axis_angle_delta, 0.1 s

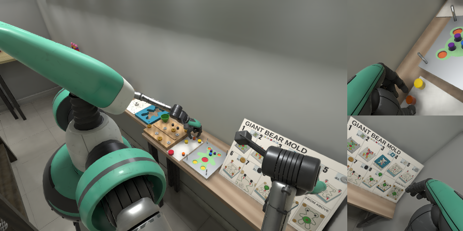R 338 -400 369, 0 0 -100, 100 0 0, 96, tips 15 -12 123, 21 106 124, 4 106 125, -13 107 122, -28 104 102. L 527 160 29, 0 0 -100, -97 26 0, 14, tips 15 -26 124, 15 -67 125, 6 -43 74, -10 -40 66, -22 -39 59. Base. Camera -12 -479 810, 42 68 -60, 83 -55 -3

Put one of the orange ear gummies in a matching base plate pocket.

left position: 0.0 0.0 -0.6; rotation: -0.12 -0.97 0.19 0.1; gripper: 0.7; thumb: 0.0 -0.5 0.0; index: 0.0 0.4 0.0; middle: 0.0 0.0 0.0; ring: 0.0 0.0 0.0; little: 0.0 0.0 0.0
base: 0.0 0.0 0.0
